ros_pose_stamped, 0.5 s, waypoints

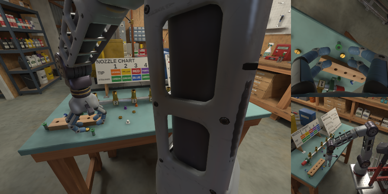R 727 18 45, 8 0 -100, 9 100 1, 40, tips 18 -28 131, 18 28 131, -18 28 131, -18 -28 131. Base. Head -47 27. Camera 312 123 366, 61 -65 -46, -73 -68 0
pose: {position: {x: 0.7274, y: 0.0179, z: 0.0455}, orientation: {x: 0.044, y: 0.998, z: 0.002, w: 0.042}}
gripper: {position: 0.0399}
thumb: {thumb_x: 0.0184, thumb_y: -0.0279, thumb_z: 0.1306}
index: {index_x: 0.0184, index_y: 0.0280, index_z: 0.1308}
middle: {middle_x: -0.0184, middle_y: 0.0280, middle_z: 0.1308}
ring: {ring_x: -0.0184, ring_y: -0.0280, ring_z: 0.1308}
base: {forward: 0.0000, left: 0.0000, turn_left: 0.000}
head: {pan: -0.818, tilt: 0.480}

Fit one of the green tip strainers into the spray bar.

pose: {position: {x: 0.7300, y: 0.0172, z: 0.0277}, orientation: {x: 0.044, y: 0.998, z: 0.002, w: 0.042}}
gripper: {position: 0.0121}
thumb: {thumb_x: 0.0184, thumb_y: -0.0130, thumb_z: 0.1307}
index: {index_x: 0.0184, index_y: 0.0136, index_z: 0.1310}
middle: {middle_x: -0.0184, middle_y: 0.0136, middle_z: 0.1310}
ring: {ring_x: -0.0184, ring_y: -0.0136, ring_z: 0.1310}
base: {forward: -0.0001, left: -0.0001, turn_left: 0.000}
